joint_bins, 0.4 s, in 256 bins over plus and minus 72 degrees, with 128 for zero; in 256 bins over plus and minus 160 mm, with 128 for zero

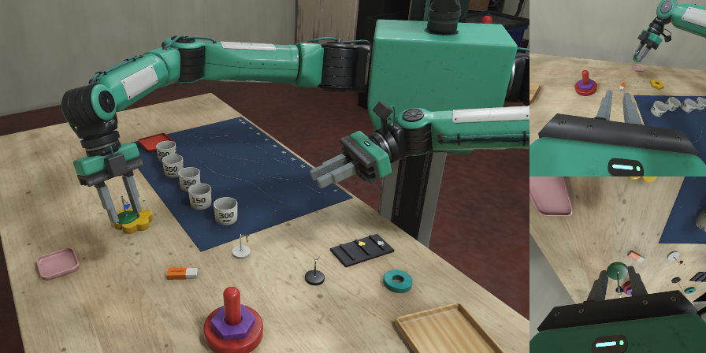R joints 108 67 -106 65 113 -83 121, 650 -590 144, 18 28 -94, -83 56 0, 38. L joints 100 10 -100 110 -159 39 86, 541 -231 201, 50 -81 -31, -85 -53 0, 21. Torso joints 571. Base. Camera 1362 -147 680, -84 -20 -50, -22 97 -1

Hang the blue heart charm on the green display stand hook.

130 125 121 111 123 133 154 67 128 128 128 128 128 128 128 48 128 128 128 128
